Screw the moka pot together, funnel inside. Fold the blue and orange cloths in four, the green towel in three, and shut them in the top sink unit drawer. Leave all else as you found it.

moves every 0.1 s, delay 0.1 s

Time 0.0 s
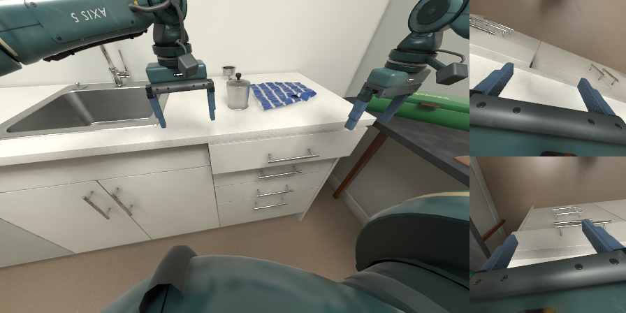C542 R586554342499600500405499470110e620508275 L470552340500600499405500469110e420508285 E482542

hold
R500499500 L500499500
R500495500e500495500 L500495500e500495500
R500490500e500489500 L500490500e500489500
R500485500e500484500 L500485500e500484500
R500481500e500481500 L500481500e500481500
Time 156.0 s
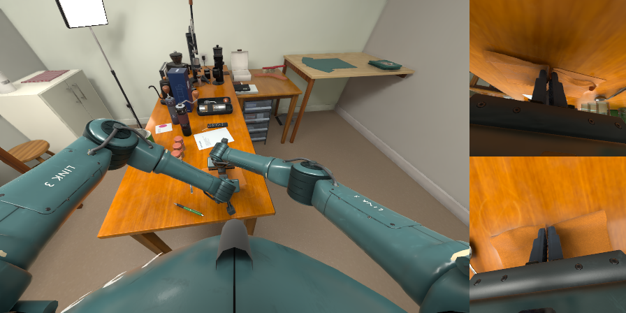C545 R484646371496592540599500510005e542574304 L488646350494578562400500491006e435552313 E500546

R501464494 L500466493
R501457491 L501458490
R501456488 L501456487
R503455485 L502457484
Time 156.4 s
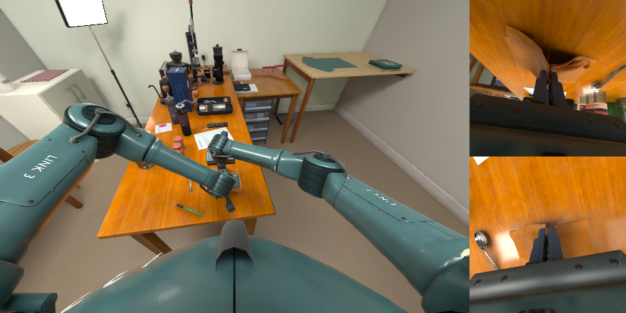C546 R485634367496592539599500510004e550570306 L488634347494579561400500491005e431543313 E500546

R505456483499501500500 L504457482500501500500
R508457482500502500500 L507458481500502500500
R511457482500503500500 L510459481500502500500
R514457481500504500500 L511459481500503500500
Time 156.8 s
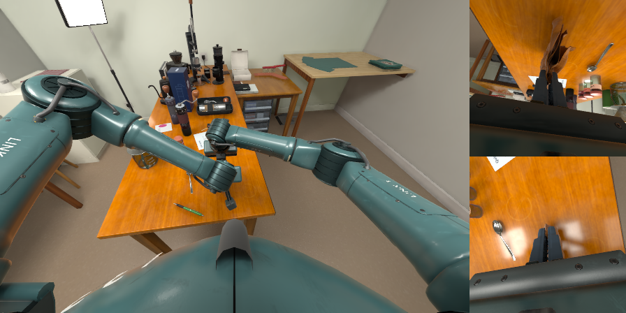C546 R487615360497592539600500509004e558564309 L490615340495579561400500492005e428531312 E500546

R516457481500504500500 L513459481500504500500
R517458482500504500500 L513460481500504501500
R516460483499504500500 L512462482500503501500
R514465485500503500500 L511466484500503500500
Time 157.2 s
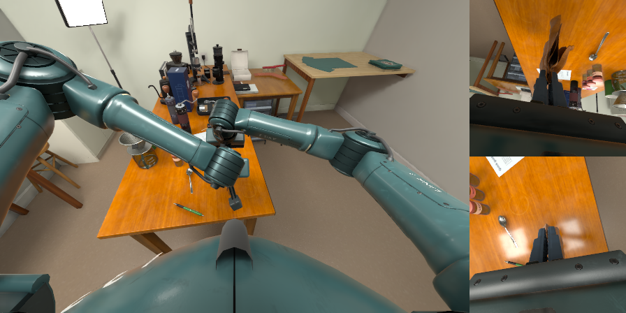C546 R492600353498592539600500504004e566558311 L494599333498579562400501496005e429520311 E500546

R511471488500503500500 L509473487
R508482492 L505483492499502500500
R504492497 L502493497
L501499499500500500500
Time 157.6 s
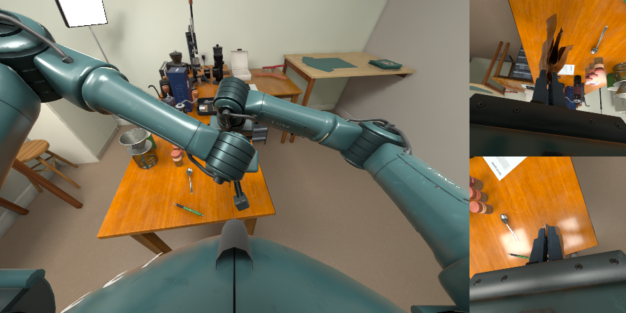C546 R497586348500592539600500500004e569553311 L498586327500579562400500500005e430513309 E500546

hold
L500501500
hold
hold
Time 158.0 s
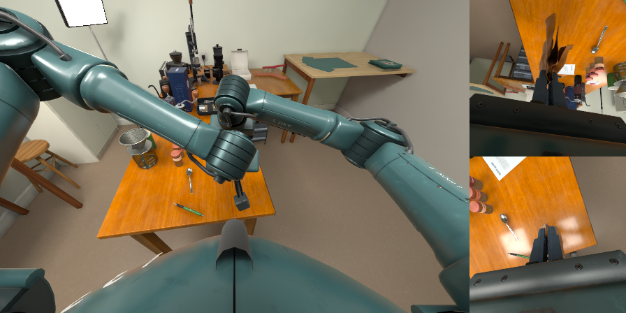C546 R498585347500592539600500500004e569553311 L499585327500579561400500500005e430513309 E500546

R500500500
hold
hold
hold
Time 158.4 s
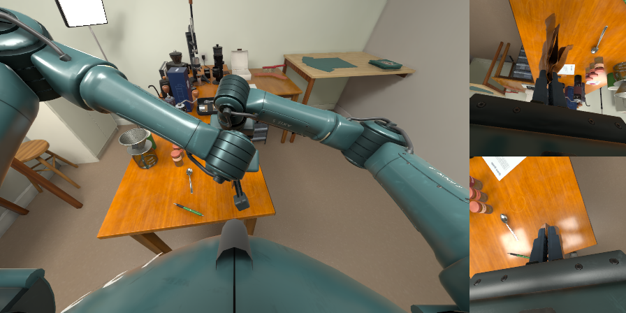C546 R498585347500592539600500500004e570553311 L499585327500579561400500500005e430513309 E500546

hold
hold
hold
hold
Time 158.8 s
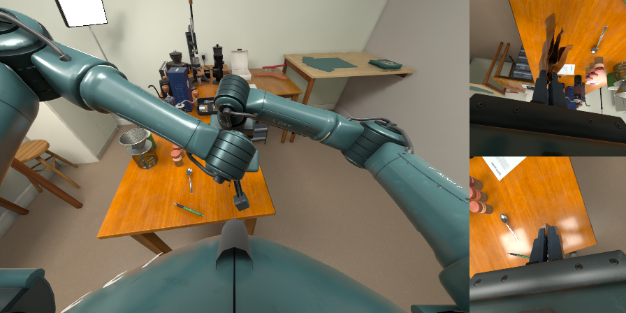C546 R498585347500592539600500500004e570553311 L499585327500579561400500500005e430513309 E500546

hold
hold
hold
hold
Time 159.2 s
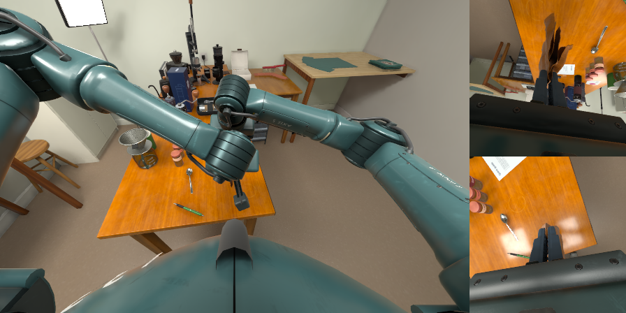C546 R498585347500592539600500500004e570553311 L499585327500579561400500500005e430513309 E500546

hold
B499501497
B498502491
B496504483
B495506475
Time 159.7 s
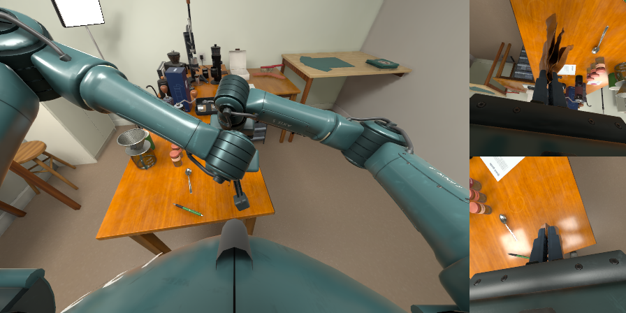C546 R498585347500592539600500500004e569553312 L499585327500579561400500500005e430513309 E500546

B493508467
B491510459
B490512452
B489514445
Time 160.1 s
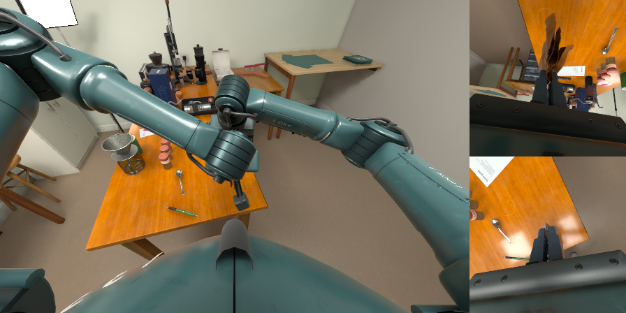C546 R498585347500592539600500500004e569553313 L499585327500579561400500500005e429513308 E500546

B488515440
B486516435
B485518428
B484519424
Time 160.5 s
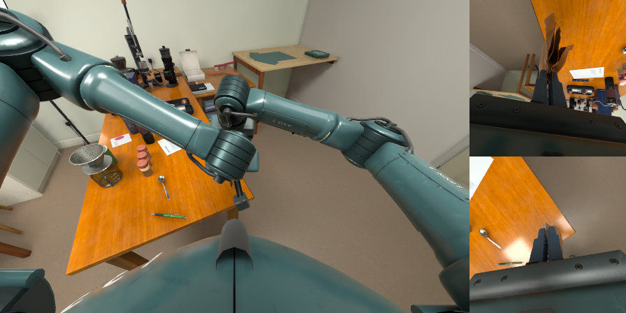C546 R498585347500592539600500500004e568553314 L499585327500579561400500500005e429513308 E500546

B484520421
B484520419
B484521417
R500500500500500500495 B483521416
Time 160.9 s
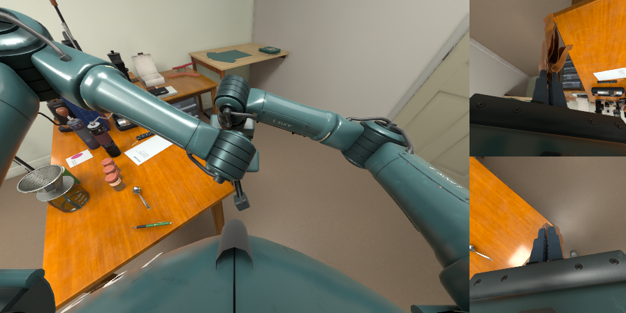C546 R498585347500592539600500500004e568553314 L499585327500579561400500500005e429513308 E500546

B483521416
B483521416
B484521417
B484520420
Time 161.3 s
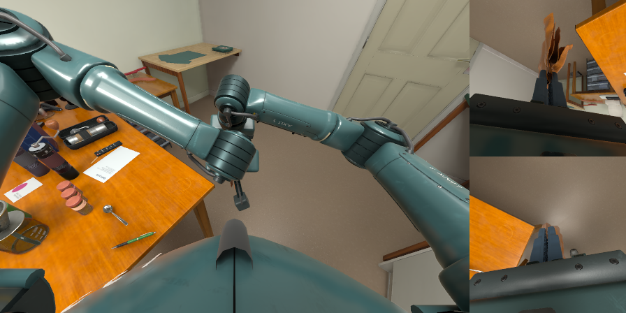C546 R498585347500592539600500500003e570553311 L499585327500579561400500500005e430513309 E500546

B484519424
B485518427
B486517431
B487516435
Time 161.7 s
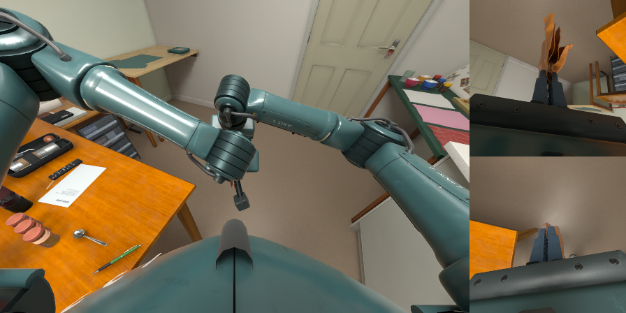C546 R498585347500592539600500500003e568553314 L499585327500579561400500500005e429513308 E500546

B488515441
B489513448
B490511455
B492509462
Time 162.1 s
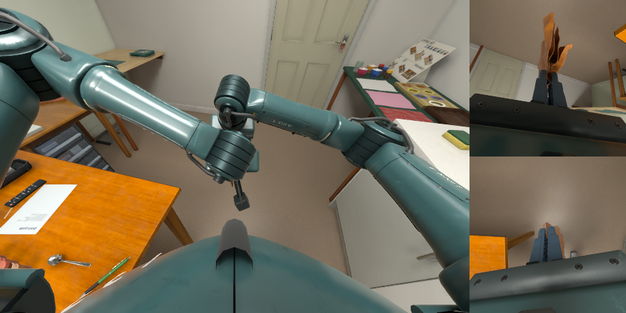C546 R498585347500592539600500500003e569553313 L499585327500579561400500500005e430513308 E500546

B494508469
B495506477
B497503486
B498501494
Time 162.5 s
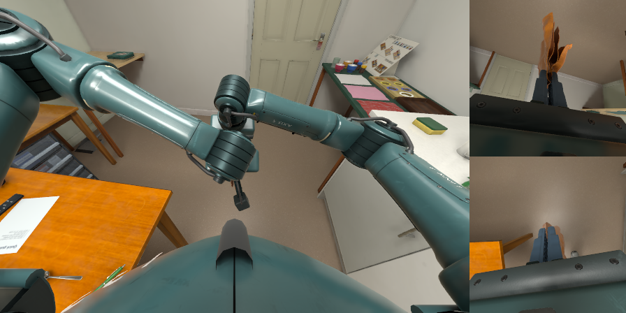C546 R498585347500592539600500500003e570553312 L499585327500579561400500500005e430513309 E500546

B497500496
B491499491
B484498483
B476497474
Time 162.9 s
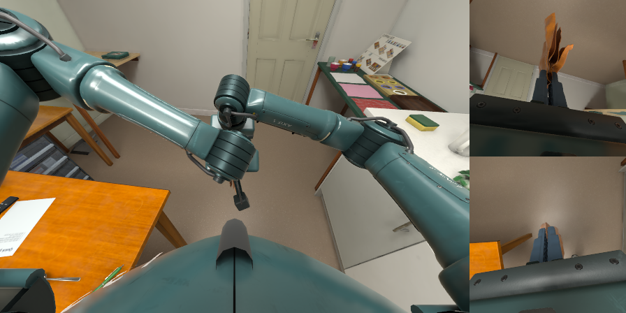C546 R498585347500592539600500500003e569553312 L499585327500579561400500500005e430513309 E500546

B469496467
B462496461
B456496454
B451495448
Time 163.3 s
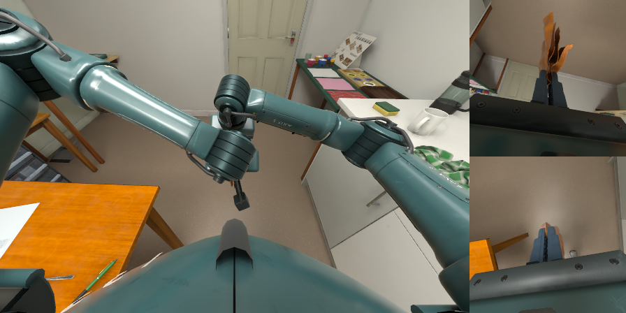C546 R498585347500592539600500500003e568553314 L499585327500579561400500500005e428513310 E500546

B446495442
B441495438
B437495433
B433494429
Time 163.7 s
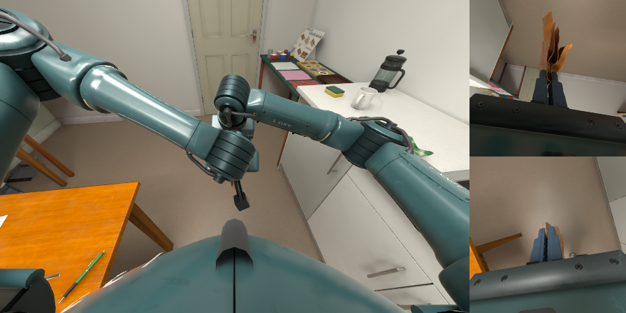C546 R498585347500592539600500500003e567553316 L499585327500579561400500500005e428513310 E500546

B431495427
B428495424
B427495423
B427494423
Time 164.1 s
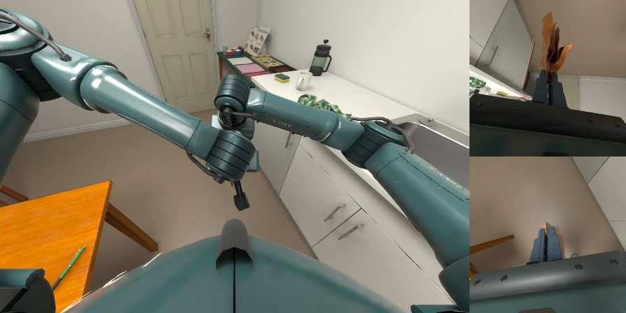C546 R498585347500592539600501500003e567553317 L499585327500579561400500500005e427513311 E500546

B427495422
B429495424
B429495425
B432495428
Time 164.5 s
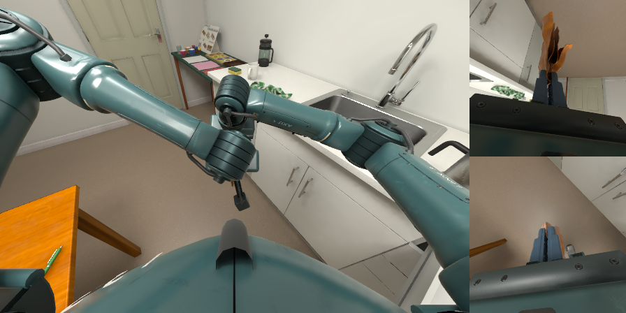C546 R498585347500592539600501500003e570553311 L499585327500579561400500500005e430513309 E500546

B435495432
B439495436
B443495439
B449495445
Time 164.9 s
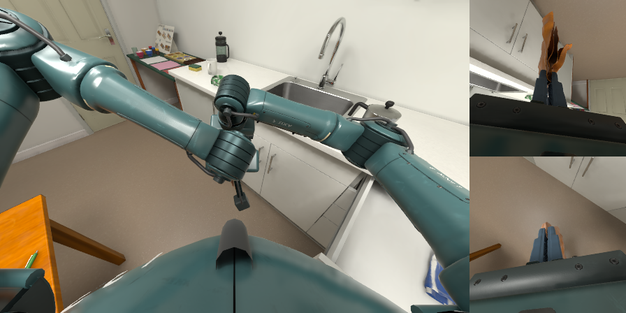C546 R498585347500592539600501500003e567553316 L499585327500579561400500500005e428513310 E500546

B454495451
B460496458
B466496463
B473497470
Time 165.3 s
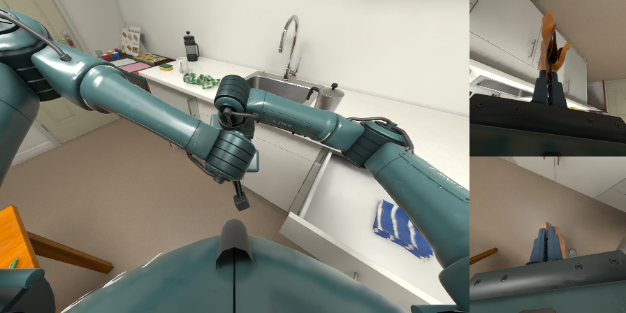C546 R498585347500592539600501500003e568553314 L499585327500579561400500500005e429513310 E500546

B480497479
B486498486
B494499493
B501498493
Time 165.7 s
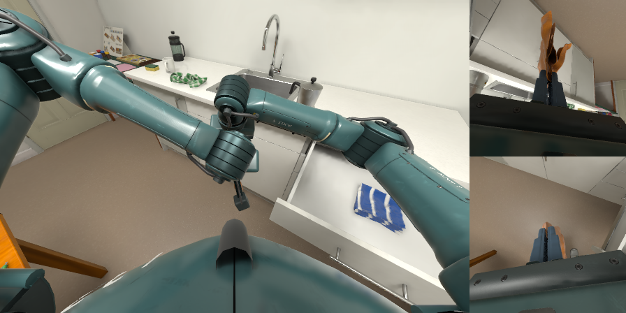C546 R498585347500592539600500500003e569553312 L499585327500579562400500500005e430513309 E500546

B506493484
B510486469
B514479454
B517474443
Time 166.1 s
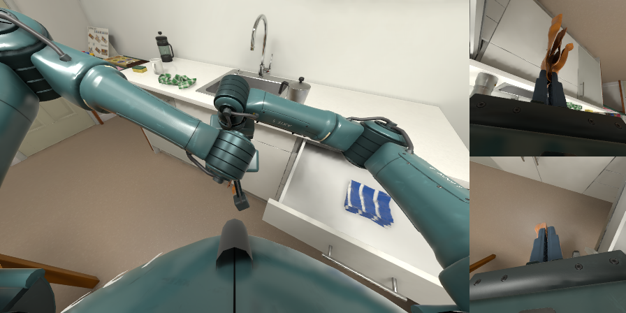C546 R498585347500592539600500500003e567553312 L499585327501579561400500500005e428513307 E500546

B520470434
B521468428
B522467426
R500500500 B522466425
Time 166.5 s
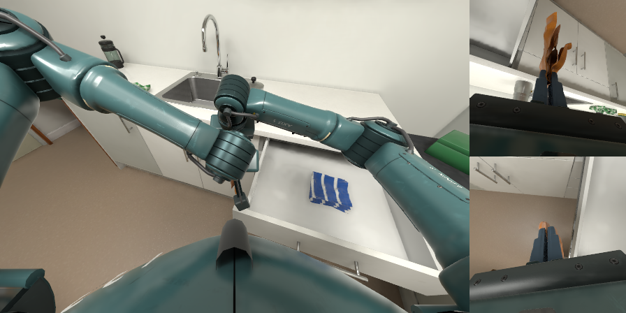C546 R498585347500592539600500500003e566553312 L499585327500579561400500500005e426513305 E500546

B521468429
B519470434
B517475443
B514480455
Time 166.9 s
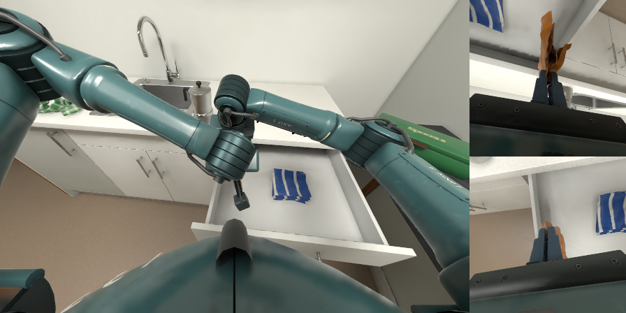C546 R498585347499592539600501500003e566553311 L499585327500579561400500500005e427513306 E500546

B510486468
B506492482
hold
hold
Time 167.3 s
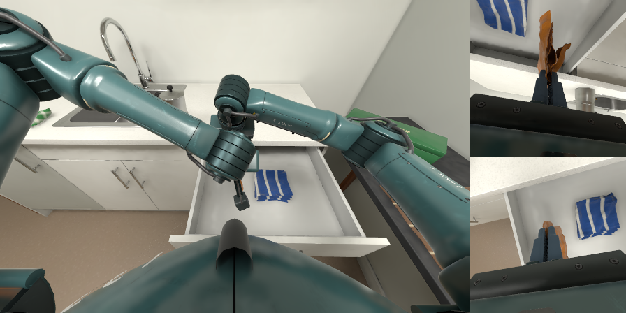C546 R498585347499592539600501500003e569553311 L499585327500579561400500500005e430513308 E500546

hold
hold
hold
R500500500
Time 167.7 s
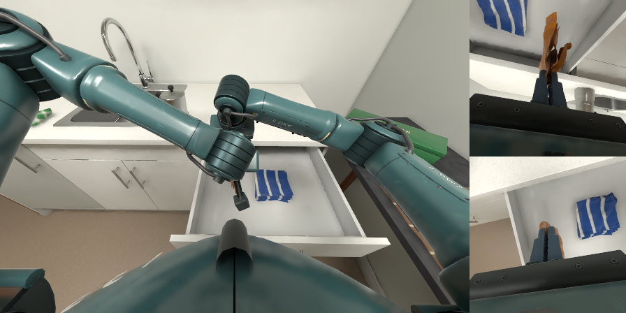C546 R498585347500592539600500500003e569553311 L499585327500579561400500500005e430513309 E500546

hold
hold
L500500500
hold
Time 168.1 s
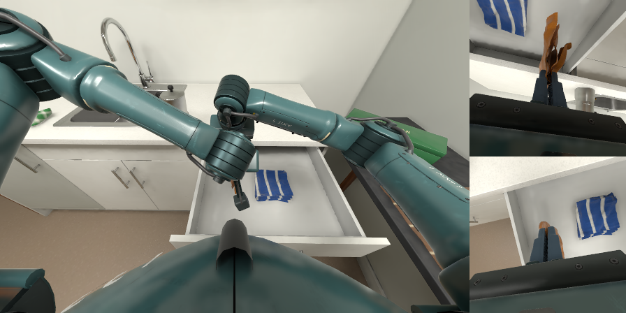C546 R498585347500592539600500500003e570553311 L499585327500579561400500500005e430513309 E500546

hold
hold
R495508504 L495507503
R489517508 L489516508
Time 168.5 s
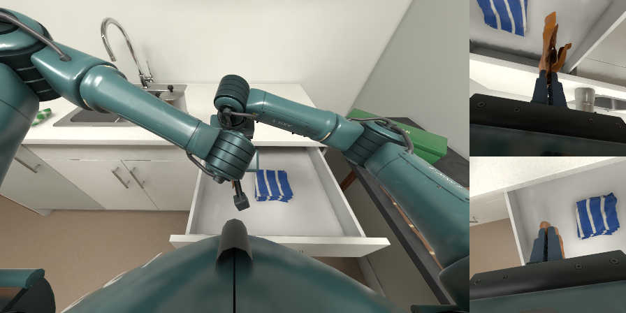C546 R497585347500592539600500500003e570553311 L498585327500579562400500500005e430513309 E500546

R482526513 L482526513
R479532516 L478532516
R477536517501501500500 L476535516
R477536517 L475536516500501500500
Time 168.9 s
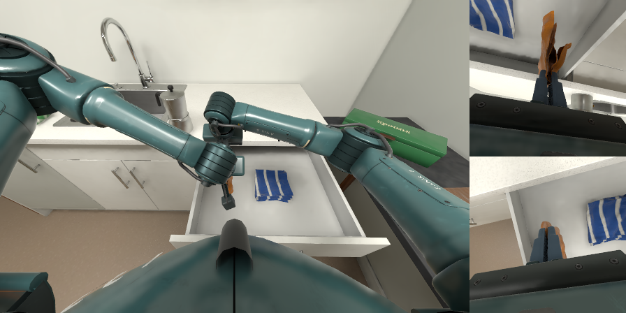C546 R490597353500592538600500500003e563556311 L491597332500579561400500500005e424519309 E500546

R477536517 L476536517
R480535517500500502500 L479535516500501501500
R488533514500500505500 L487533513500500505500
R499531510501501509500 L497531510500500509500
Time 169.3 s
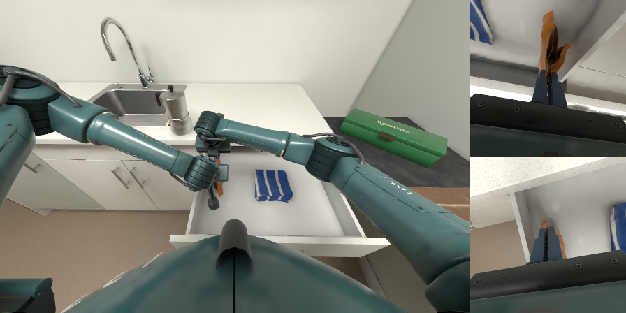C546 R481613360499592538600502499003e552562310 L481613339500579562400498502005e417528309 E500546

R513528505501501512500 L512528505500500512500
R522526502501500515500 L522526501500500514500
R529525500500500516500 L529525500500500515500
R533525500500500515500 L532526500500500516500
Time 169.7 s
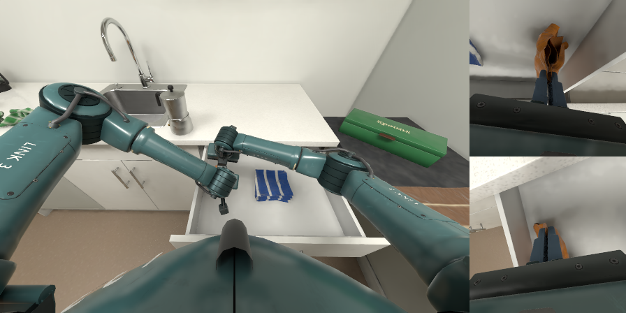C546 R485623362485591540599517498003e561570306 L485623341488578562401483502005e431536313 E500546

R532524500500500514500 L532525499500500515500
R530523499501500514500 L531522499500500514500e551531492
R528519499501500514500 L528519500500500513500e537535489
R525516500500500513500 L525517500500500512500e531537486
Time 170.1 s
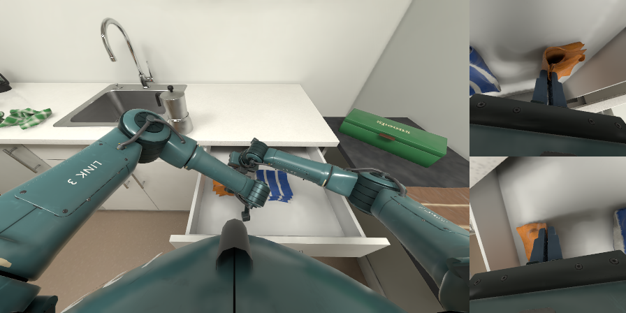C546 R500635361464584540592540498003e580578298 L500635341468572562409459501005e455548312 E500546

R519512500500500510500 L519512500500500509500e525528487
R514508500500500507500 L514508499500500507500e518518489
R507504500500500504500 Le509511494
L502501500
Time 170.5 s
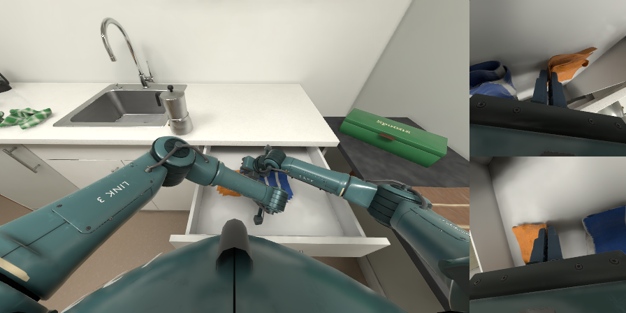C546 R508639361453579540585552498003e589581292 L507639341459568561415448501005e466560307 E500546

hold
hold
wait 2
R499501500 L499501500
hold
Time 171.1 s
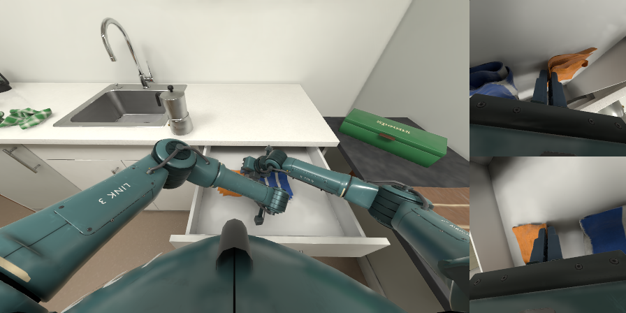C546 R508640361453578540585552498003e590581291 L508640341460568562415448501005e466561306 E500546

R499501500
hold
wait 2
R500500500500500500523 L500500500500500500521
hold
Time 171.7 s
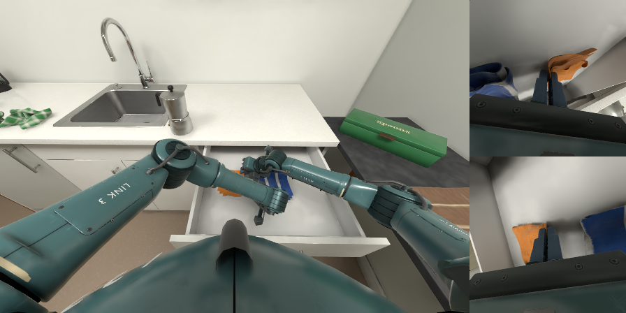C546 R507640361453578540585552498003e590581291 L507640341460568562415448501005e466561306 E500546

hold
hold
hold
hold
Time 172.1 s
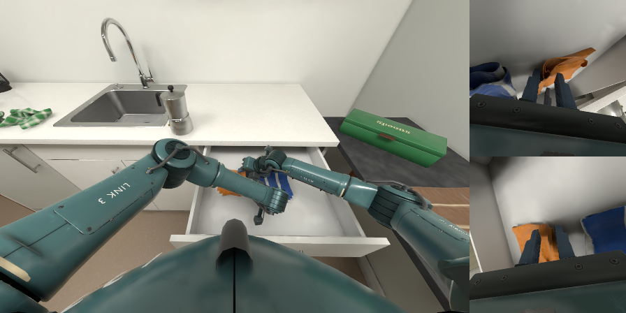C546 R507640361453578540585552498026e590581291 L507639341459567562415447501025e466561306 E500546

R504498500 L505499500
R511493499500500499500 L512495500500500499500
R517486499499499496500 L518487500500500496500
R518480498498499492500 L519479498498500492500
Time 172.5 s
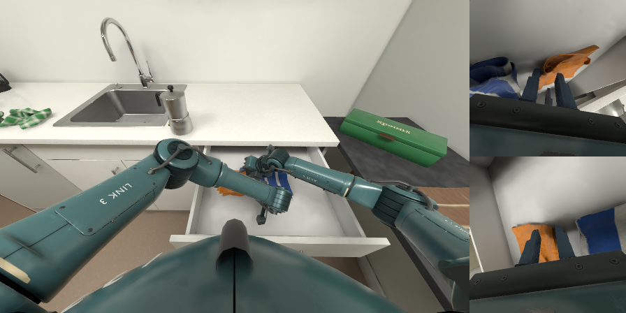C546 R510638361453579540586551498026e591581291 L510638341460568562414448501026e468561306 E500546

R513474497497499488500 L514474497497499488500
R507470496496499485500 L507469497496498485500
R501465496495498483500 L501465496495498483500
R497462495493498483500 L497462495494499483500
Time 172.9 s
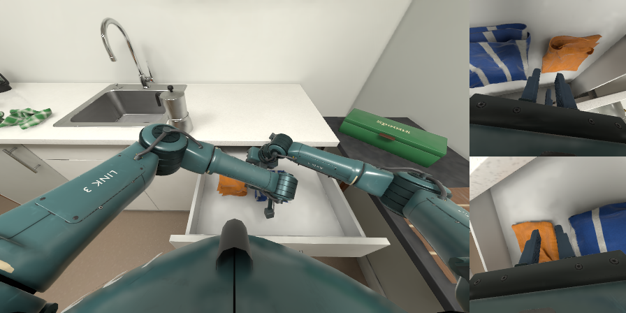C546 R515628360466587536593538498026e594573294 L515628340470576558407462502026e463554309 E500546

R495459494492499483500 L495459494493499483500
R495457493492498483500 L494456493493498483500e457483506
R498458490493494485510 L488457493493495482510
R505462487495488488500 L480461493492490482500
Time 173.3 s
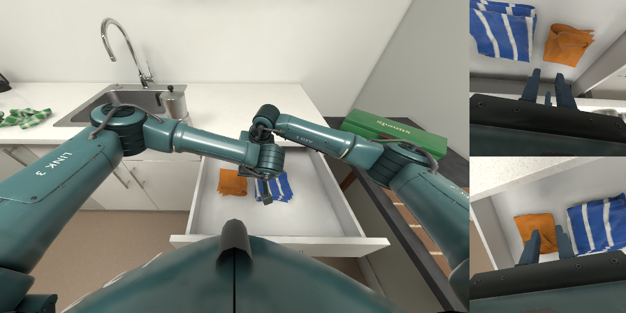C546 R514611358488596526599513498026e585562304 L514611337490586550401487502026e446544313 E500546

R513467483497481491500 L471467492492483481500
R521471479498473495500 L463472491491476481500
R527473476499467498500 L455474491490471480500
R530475474501464500500 L451475490489469481500
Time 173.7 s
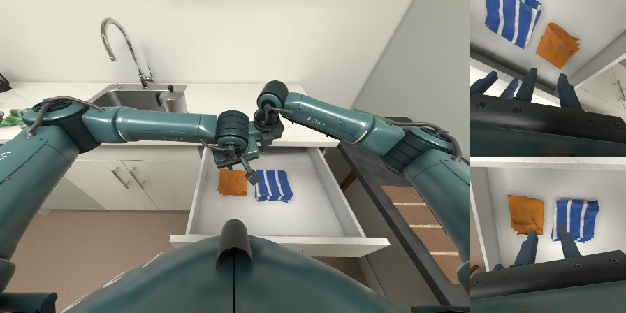C546 R519596351495598519597500525036e588553306 L502596334505592539403515478036e424541311 E500546

R531475473502463501500 L450477490488468482500
R530476473502464501500 L451477490487468483500
R530476474503464501500 L451477490485467484500
R529476474504464501500 L451477490484468486500
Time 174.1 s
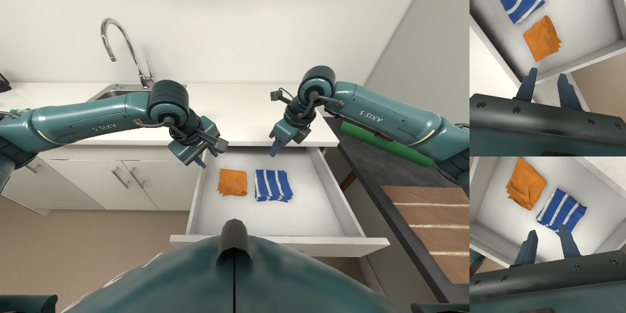C546 R533584338483597515566499575036e605548296 L478583329517595526436531430036e399542300 E500546

R530475475505464501500 L452477491484468487500
R530475474506464502500 L452476490484468488500
R526479477506469502500 L458479491485472490500
R520484482504476501500 L467483494488478492500
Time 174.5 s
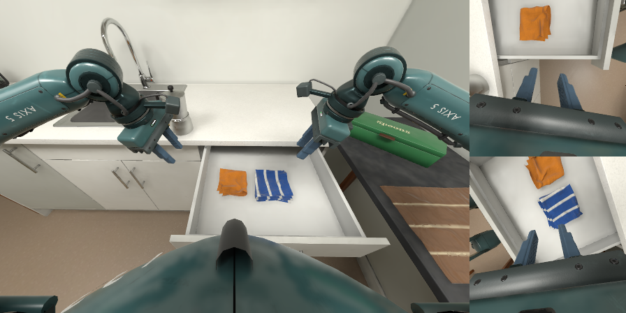C546 R544574328475596512525494597036e618544283 L460574326525596515476521405036e381540284 E500546

R513489489503484501500 L478489497492486495500
R506495496 L491496499496494499500
hold
hold
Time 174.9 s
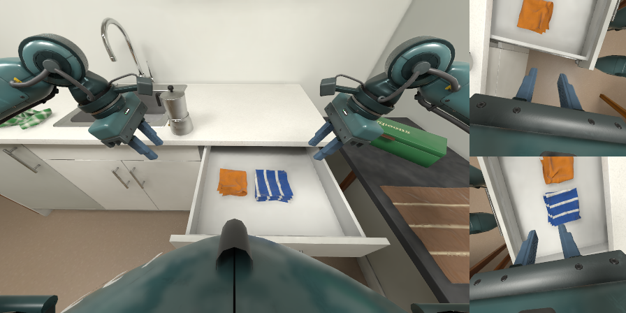C546 R550569323470595510500489599036e624543275 L450569324530595509500510401036e376539276 E500546

hold
hold
L500500500
R500496500e500493500 L500495500e499493498
R500488500e500485500 L500488500e499485498
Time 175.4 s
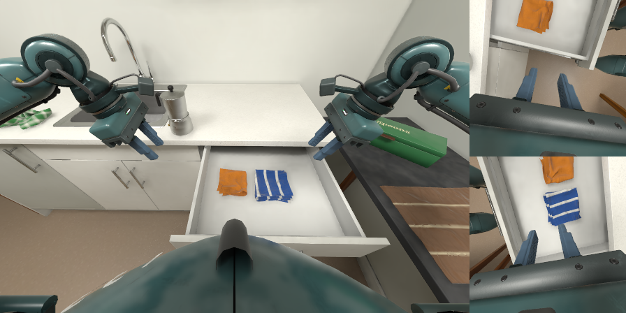C546 R550569323470595510501490599036e623543275 L450569324529595509499510400036e376539277 E500546

R500480500e500480500 L500480500e499480499
R500474500e499477501 L500475500e500478500
R500473500e499476501 L500473500e500476500
R500475500e499475501 L500475500e499476500
